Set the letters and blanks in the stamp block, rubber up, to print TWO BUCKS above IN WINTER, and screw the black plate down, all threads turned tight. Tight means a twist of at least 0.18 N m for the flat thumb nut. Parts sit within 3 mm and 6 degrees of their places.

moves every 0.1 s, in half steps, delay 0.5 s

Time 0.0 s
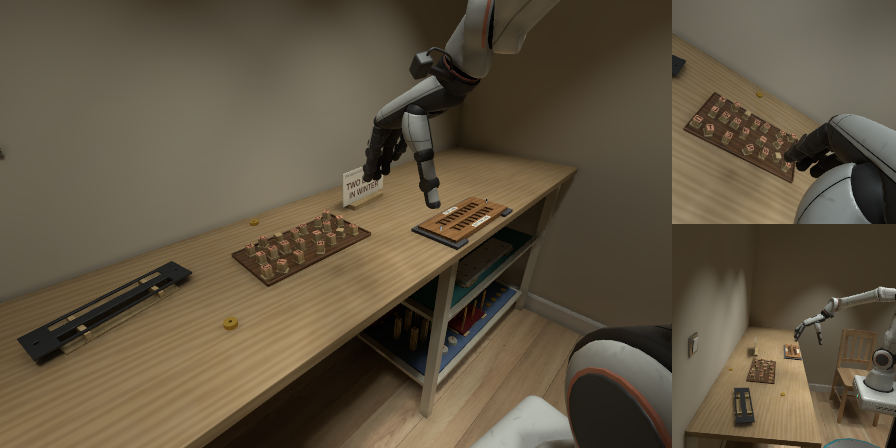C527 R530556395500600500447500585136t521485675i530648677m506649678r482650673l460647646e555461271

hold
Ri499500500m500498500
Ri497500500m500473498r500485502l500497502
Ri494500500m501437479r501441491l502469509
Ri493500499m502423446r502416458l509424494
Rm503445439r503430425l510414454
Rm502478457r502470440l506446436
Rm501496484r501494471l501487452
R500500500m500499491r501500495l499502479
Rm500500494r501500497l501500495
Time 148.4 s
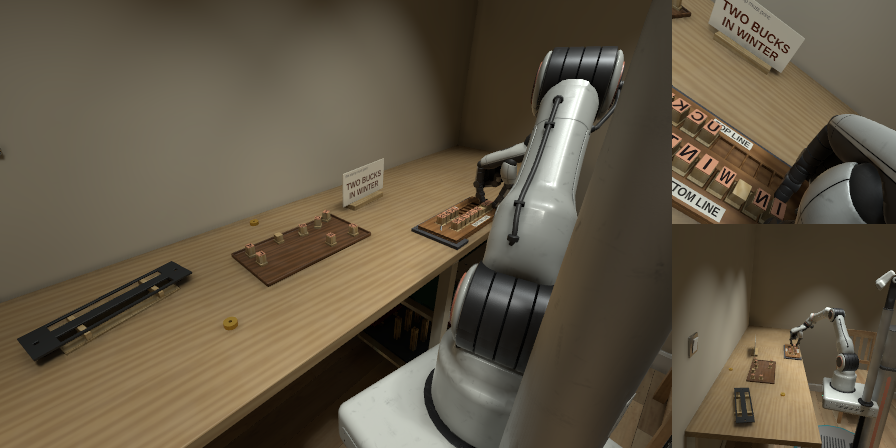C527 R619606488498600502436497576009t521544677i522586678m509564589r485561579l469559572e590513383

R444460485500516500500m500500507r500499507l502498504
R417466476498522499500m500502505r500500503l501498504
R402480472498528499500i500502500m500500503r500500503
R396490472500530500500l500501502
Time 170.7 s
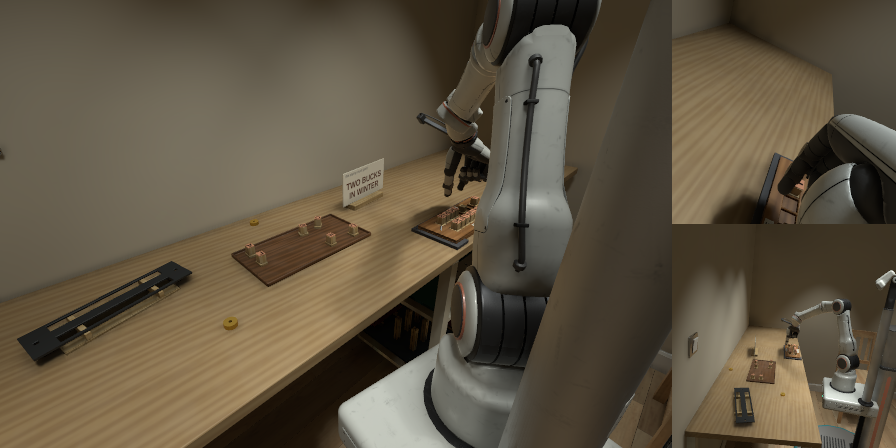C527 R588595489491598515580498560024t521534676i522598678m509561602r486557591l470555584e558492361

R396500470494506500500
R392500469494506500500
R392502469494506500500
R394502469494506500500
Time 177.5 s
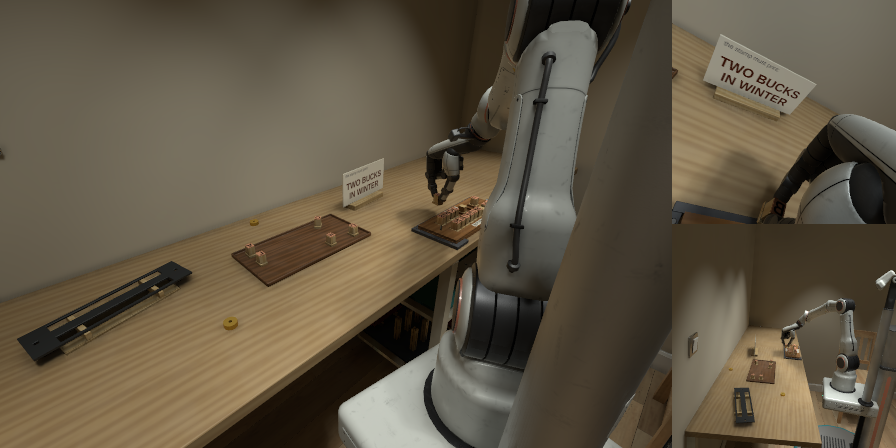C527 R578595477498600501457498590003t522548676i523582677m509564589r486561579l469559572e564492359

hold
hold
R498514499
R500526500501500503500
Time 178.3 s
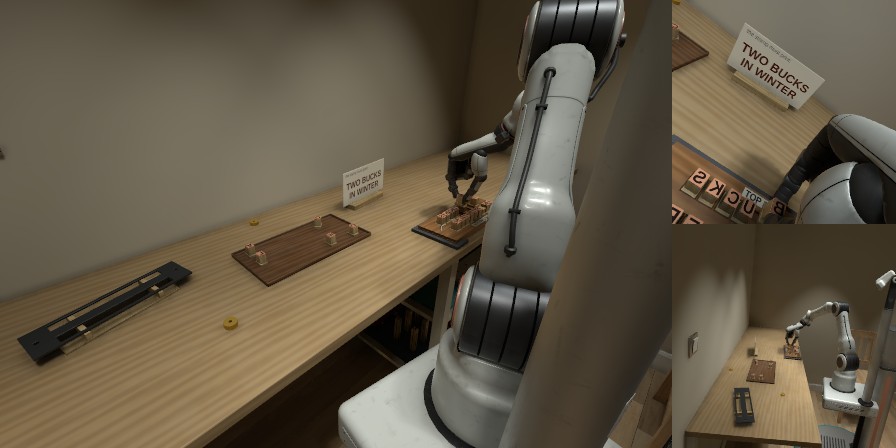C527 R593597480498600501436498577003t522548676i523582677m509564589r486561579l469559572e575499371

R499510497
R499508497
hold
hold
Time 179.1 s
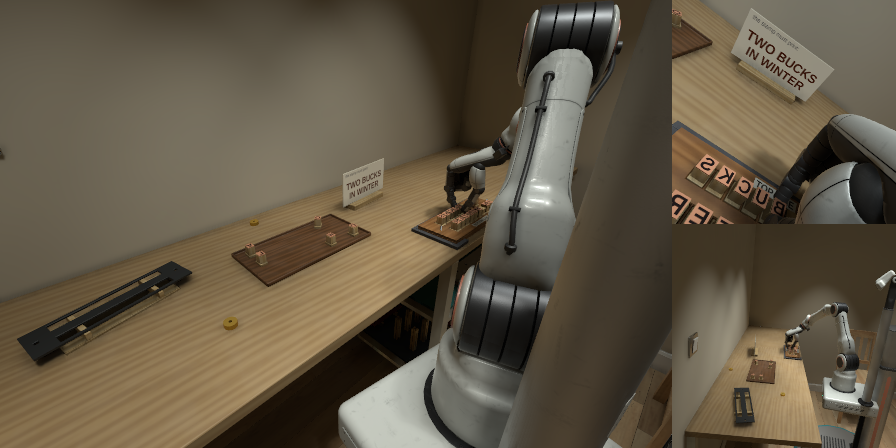C527 R593606480497600502436496577004t522548676i523582677m509564589r486561579l469559572e576501374

Rt500499500i499502500
Rt500498500i499502500
hold
R499496497
R499484497i500502500m500498504r500498503l501498503
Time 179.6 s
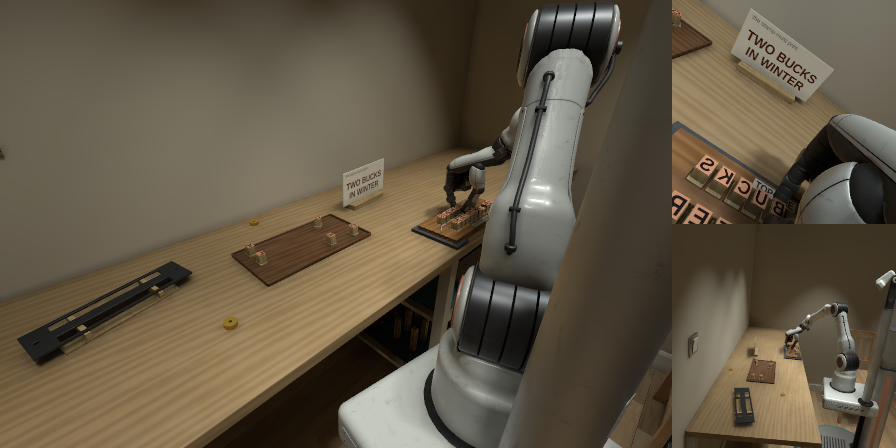C527 R593606481497600502436496577006t522546676i523584677m509564589r486561579l469559572e576501374

R495470496502502501500t500498500i499505500m500497506r500499505l500499505
R476462495500506500500t500492500i499511500m500499511r500496506l501497508
R454460494500510500500t500491501i499510501m500500509r500498508
R425466491500516500500i500507501m500500506r500500506l500500504
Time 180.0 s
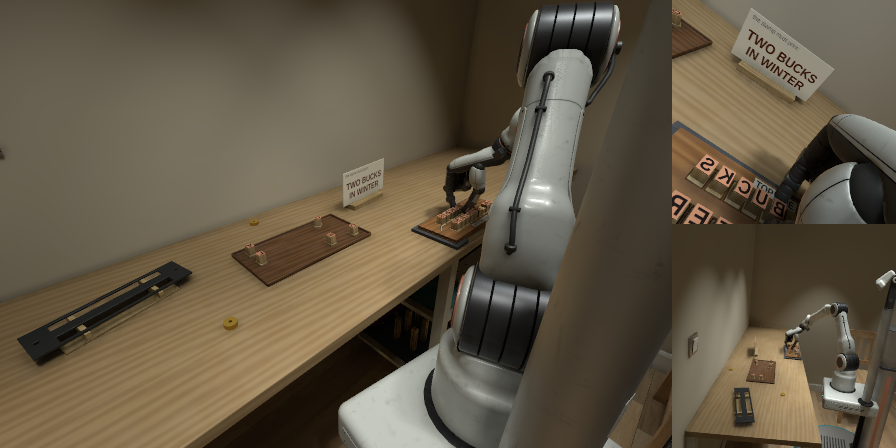C527 R593606481497600502436497577009t521544676i522586677m509564589r486561579l469559572e576501374

R402474486498522499500m500500503r500501505l501500502
R392486485499524497500i500501500m500500503r500500503l501500502
R391494487501524498500m499500503r500500503l501499503
R391498487500524500500r500499502
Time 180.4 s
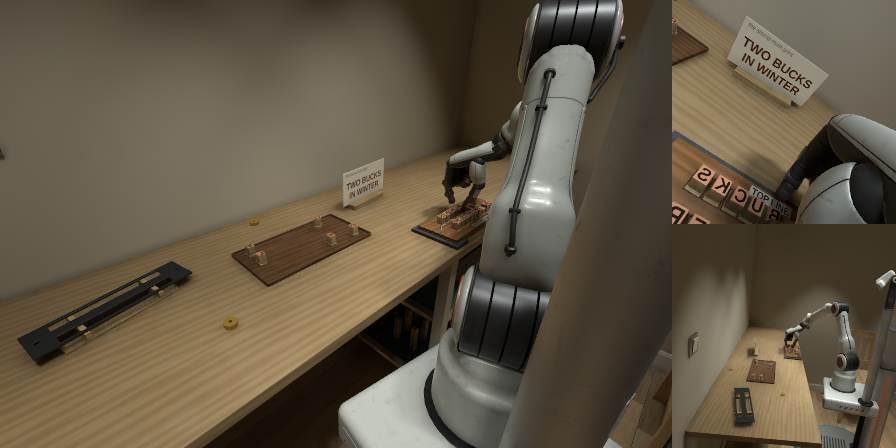C527 R591601480496600502437496578013t521541676i522591677m509561596r486559584l469557577e574499371

R393498486499522502500
R395498486500522500500m500501501r500499501
R403498489500522500500
R409498489499520502500
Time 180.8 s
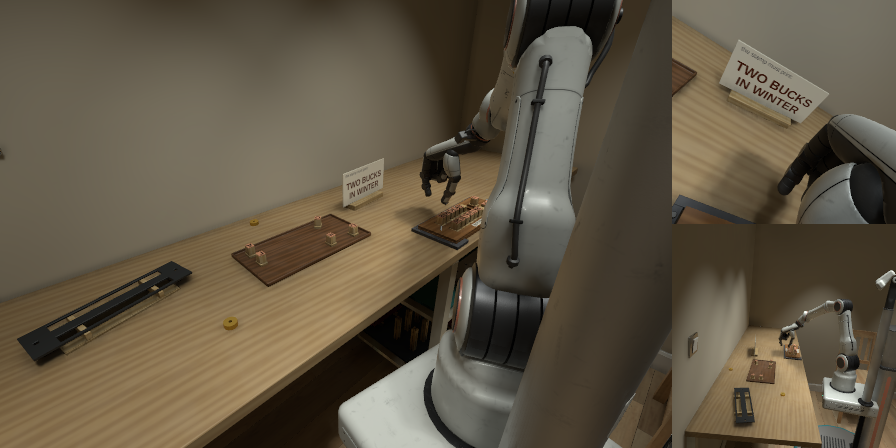C527 R571596478498600502450497587024t521535677i522598678m509561603r486558591l470556582e564492360

R419498490499518502500
R425498491500518500500
R423496491500518500500
R424498489500518500500
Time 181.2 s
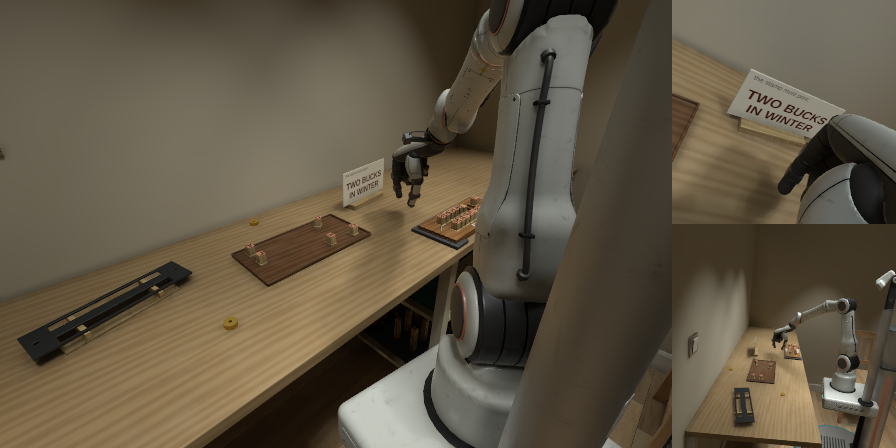C527 R545596475499600501469498595024t521535677i522599678m509561605r486557594l470556584e555489350

R427500492500518500500
R421504492497518501500
R411508489497520501500
R409512489500522500500
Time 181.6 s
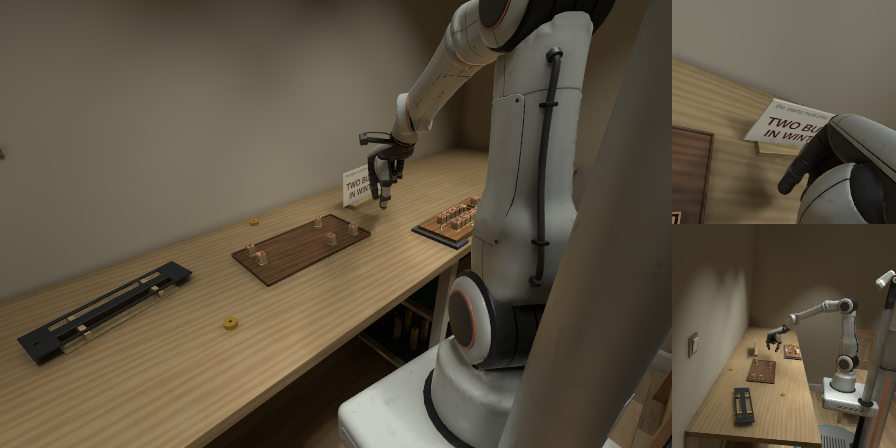C527 R530596474499600501480499598024t521535677i522599678m509562605r486557594l470556584e552489348

R405516489500522500500
R415518490500520500500
R442514492500514500500
R470506495
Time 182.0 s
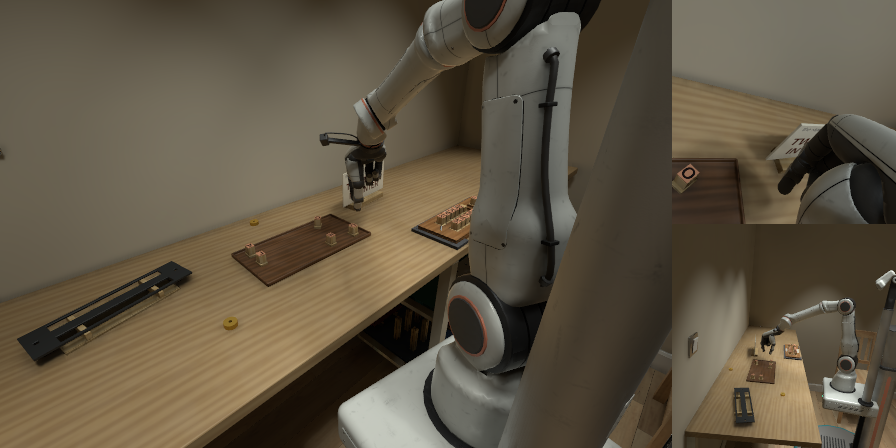C527 R512596472499600500494500600024t521535677i522599678m509562605r486557594l470556584e548489349

R490500497499502502500
R500498500
hold
hold
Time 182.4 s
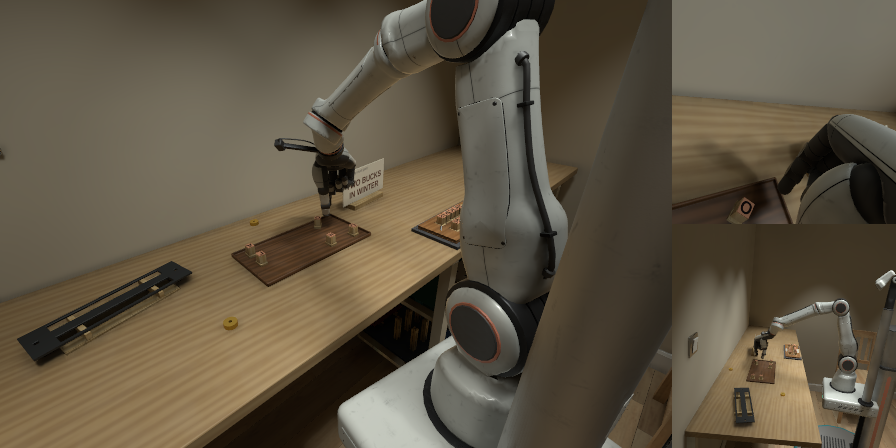C527 R491600469500600500512500599024t521535677i522599678m509562605r486557594l470556584e539492356

hold
hold
R504498499
hold
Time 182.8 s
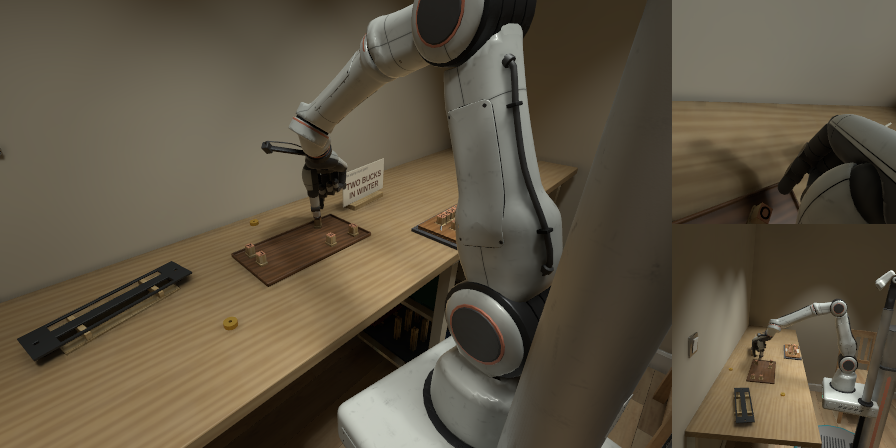C527 R488601469500600499513501599024t521535677i522599678m509562605r486557594l470556584e538492356

hold
hold
R499506497t500507500i500494500
R496514499t500513500i500488500
R496518499t500513500i501487500
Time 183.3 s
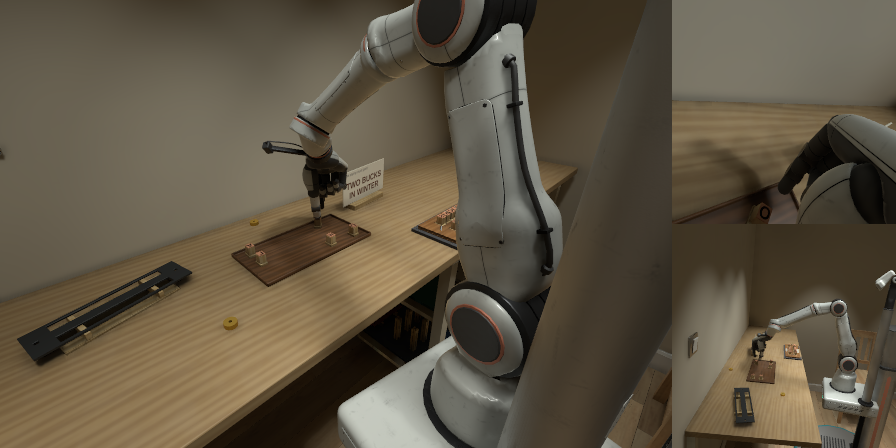C527 R488601469500600499513501599024t521535677i522599678m509562605r486557594l470556584e538492356

R496520499t500505499i500495499
R498520499t501515495i502485495m500500497r500501497l501500498
R501516498t500503499i500496499m500499500r499500500l501500500
R503512499t501513497i502487497m500500497r500500498l500500498
R503514499t502524491i504475491m500500495r500500496l500500496
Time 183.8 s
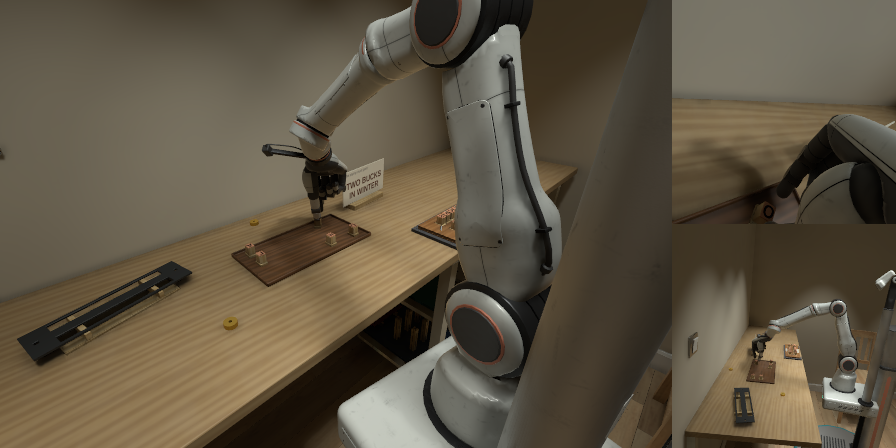C527 R488604469500600499513501599008t521546677i522589679m509562605r486557594l470556584e538492357

Rt503531488i505470487m500500495l501501496
Rt503526490i504475490m500500495r500500496l501501496
Rt503522492i504479492m500500496r500501496l501501497
R501500496t503520494i503481494m500500496r500501496l500501497
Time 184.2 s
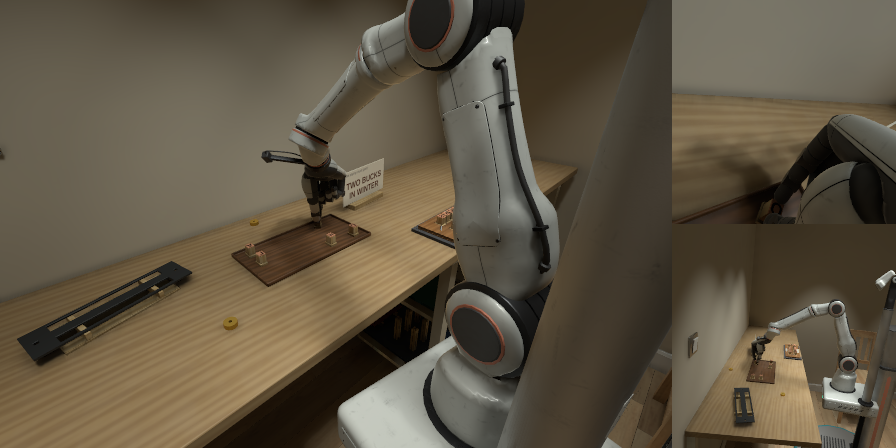C527 R487606469500600500513501599003t521549676i522585677m509562605r486557593l470556584e537493358

R503490497t503518494i503483494m500500496r500501496l500501497
R507476498t503517495i502484495m500500496r499501496l500501497
R522460503500496500500t502515495i502486495m500500496r499501496l500501497
R542450505500490500500t502513496i502488496m500500496l500501497
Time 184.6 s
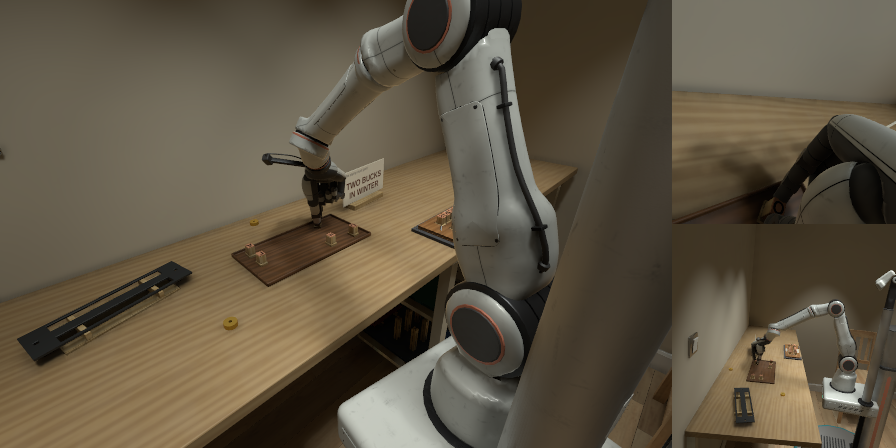C527 R487608469500600500513500599002t521550676i522583677m509562598r486557588l470557579e536493359

R568448509500486500500t502512496i502489496m500501496r500502498l500501498
R588456513500482500500t502511497
R595476517499480502500r500502499
R598492516499480502500t501514496i502487496
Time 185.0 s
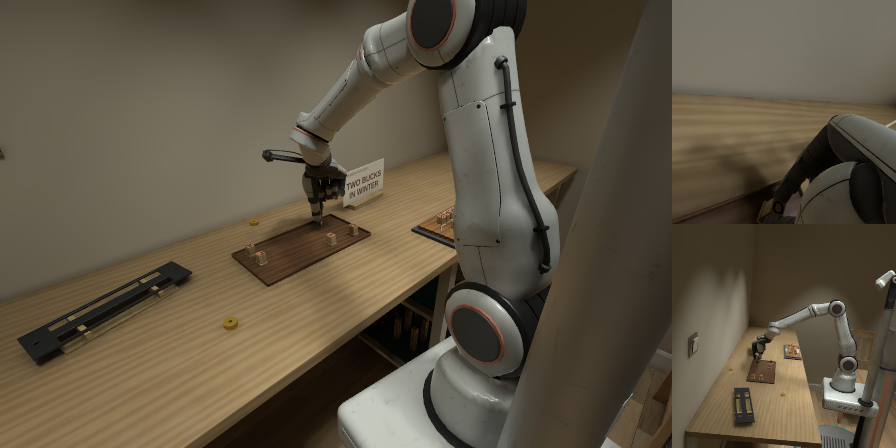C527 R488605469500600499513501599002t521549676i522584678m509563593r486558583l469558575e537493358

R592498514500482500500t501517495i502485495
R588496513503482499500
R586500512502482501500t502516495
R586500512500482500500
